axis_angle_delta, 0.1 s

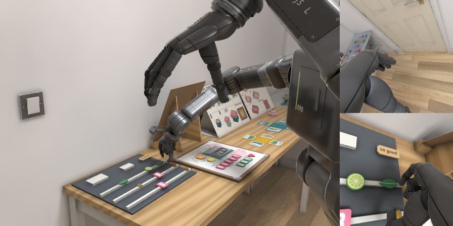R 432 -472 46, -1 3 -100, 35 -94 -3, 34, tips 15 13 110, 15 81 111, 6 44 74, -10 40 66, -22 39 59. L 419 284 495, 0 0 -100, -100 0 0, 96, tips 15 12 123, 21 -106 124, 4 -106 125, -13 -107 122, -28 -104 102. Base. Camera 473 798 609, -4 -96 -27, -100 5 0

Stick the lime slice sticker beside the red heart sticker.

right position: 5.0 2.0 -0.3; rotation: -0.30 -0.15 0.94 3.2; gripper: 3.5; thumb: 0.0 0.0 0.0; index: 0.0 0.0 0.0; middle: 0.0 0.0 -0.1; ring: 0.0 0.0 0.0; little: 0.0 0.0 0.0
left position: 0.1 0.0 0.0
base: 0.0 0.0 0.0
